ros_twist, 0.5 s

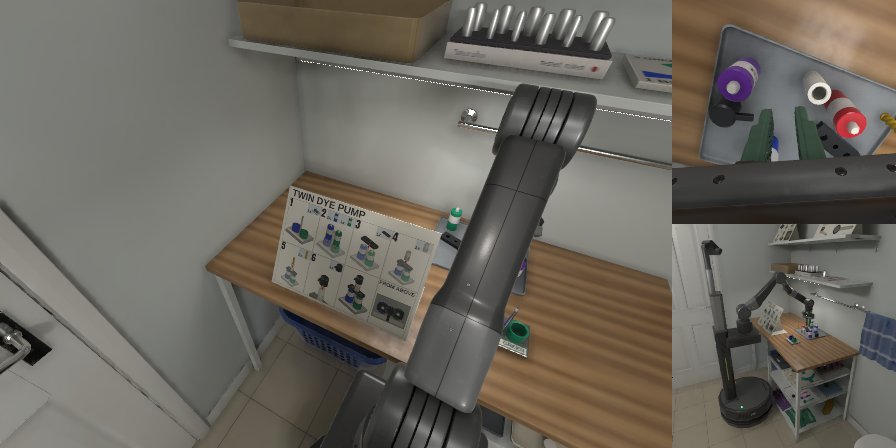R 674 -88 121, 0 0 -100, -44 90 0, 20. Base. Head 29 43. Camera -94 39 781, 64 35 -68, 48 -88 0

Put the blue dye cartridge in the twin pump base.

twist: {linear: {x: 0.060, y: -0.007, z: -0.019}, angular: {x: 0.00, y: 0.00, z: 0.05}}
gripper: {position: 0.060}
cmd_vel: {linear: {x: 0.000, y: 0.000}, angular: {z: 0.000}}
head: {pan: 0.00, tilt: 0.00}
